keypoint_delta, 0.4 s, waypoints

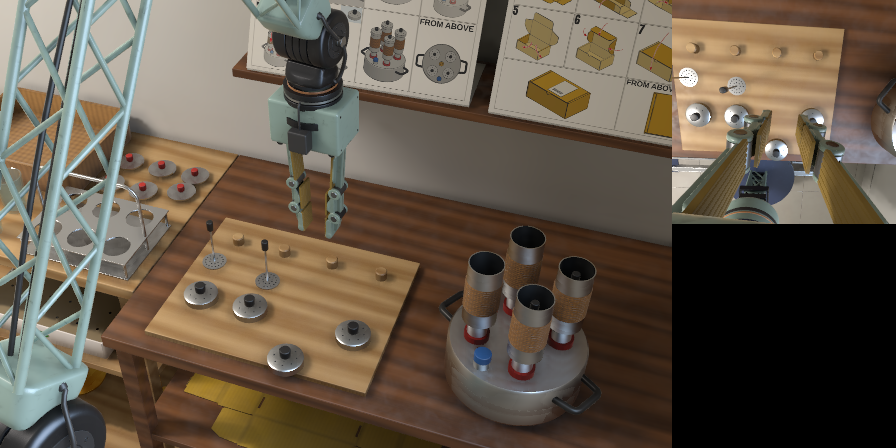R -34 916 1104, 1 100 -1, 91 -2 -42, 37. Camera 1145, 0 64 76, 100 0 0

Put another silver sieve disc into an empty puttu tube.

R400567567497499503497501503
